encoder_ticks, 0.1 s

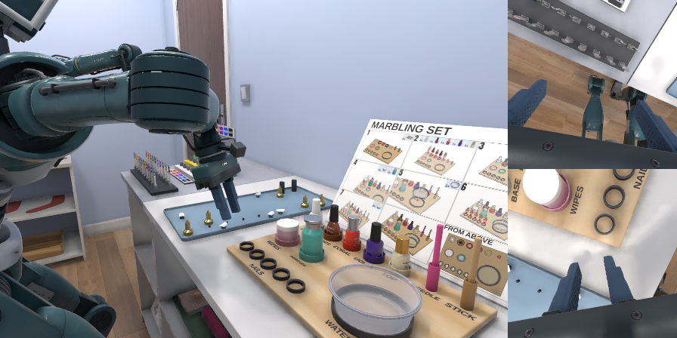R joints 108 76 -117 132 -109 86 128, 359 -342 82, 17 -23 -96, -94 -34 -8, 30. L joints 123 53 -101 112 -66 98 -122, 393 223 263, 0 0 -100, 0 -100 0, 110. Torso joints 342. Base. Camera -37 -863 335, 65 72 -23, 74 -67 -1
3272,2915,718,3551,808,3021,3501,30,3445,2653,904,3319,1295,3159,663,110,342,0,0,2048

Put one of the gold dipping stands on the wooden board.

3248,2728,728,3524,853,3031,3649,30,3444,2654,903,3319,1295,3158,664,110,343,0,0,2048
